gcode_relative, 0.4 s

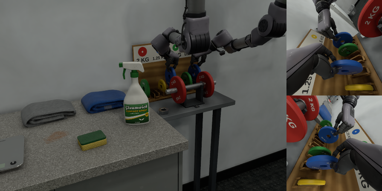R 520 -4 133, 39 10 -92, 13 98 16, 1, tips 13 36 123, 22 59 124, 5 45 63, -12 42 56, -28 39 51. L 494 156 141, 40 4 -92, -46 87 -17, 2, tips 13 -35 123, 21 -58 124, 5 -45 62, -12 -43 56, -28 -40 51. Base. Camera -819 595 529, 91 -19 -36, -22 -97 -5

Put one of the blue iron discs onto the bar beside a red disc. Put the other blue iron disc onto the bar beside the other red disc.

T1 G91 G1 X-51.8 Y-21.7 Z24.2 A0.1 B1.4 C-0.1 S0.0
T1 M100 (thumb) 1.4 0.8 -0.3
T1 M100 (little) -0.3 1.3 -0.8
T2 G91 G1 X-38.9 Y36.5 Z59.1 A-0.5 B4.1 C0.0 S0.0
